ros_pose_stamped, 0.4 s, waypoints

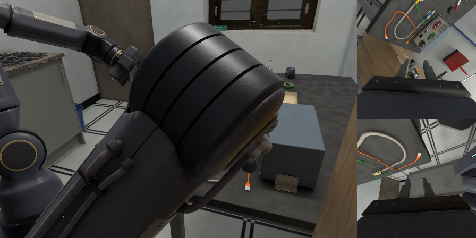R 466 57 936, -20 68 -71, -95 -30 -1, 32. L 436 247 1072, 56 -61 -56, 78 15 61, 38. Camera 196 -403 1320, 39 79 -47, 88 -46 -5
right_pose: {position: {x: 0.4664, y: 0.0566, z: 0.9363}, orientation: {x: -0.745, y: 0.545, z: 0.306, w: 0.231}}
right_gripper: {position: 0.0317}
left_pose: {position: {x: 0.4356, y: 0.2469, z: 1.0721}, orientation: {x: 0.652, y: 0.597, z: 0.002, w: 0.467}}
left_gripper: {position: 0.0376}

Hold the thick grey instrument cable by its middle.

right_pose: {position: {x: 0.5070, y: 0.0707, z: 0.8516}, orientation: {x: -0.790, y: 0.486, z: 0.320, w: 0.193}}
left_pose: {position: {x: 0.4789, y: 0.2323, z: 1.0472}, orientation: {x: 0.721, y: 0.567, z: 0.008, w: 0.398}}
